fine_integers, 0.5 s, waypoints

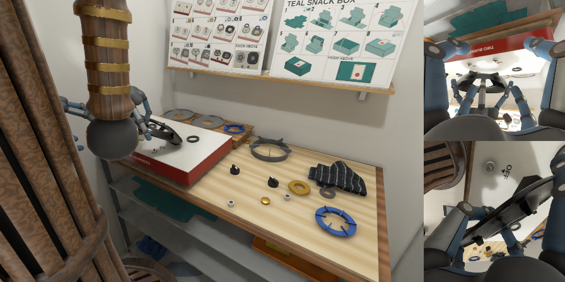R 416 -70 993, 14 -19 -97, 57 -79 24, 0, tips 0 -9 174, 127 -1 171, -1 4 169, -125 -1 171. L 315 111 1009, 43 -47 -77, 14 88 -46, 137, tips 0 84 179, 73 0 179, 0 -73 179, -71 0 179. Base. Camera -374 -473 1362, 88 11 -47, 12 -99 -1
41614,-6981,99280,27713,9009,1095,0,0,-942,17374,12703,-133,17112,-64,386,16904,-12468,-78,17119,31535,11140,100924,410,25871,-6807,13724,0,8428,17873,7261,4,17871,-8,-7255,17871,-7081,-16,17855,0,0,0

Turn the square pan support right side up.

41616,-6977,99376,27665,8993,1116,0,0,-222,16879,12306,32,17335,-20,-356,16330,-12489,26,17239,31534,11150,100925,410,25869,-6806,9513,0,6220,17874,4981,4,17878,-8,-4976,17879,-4814,-16,17864,1,6,4
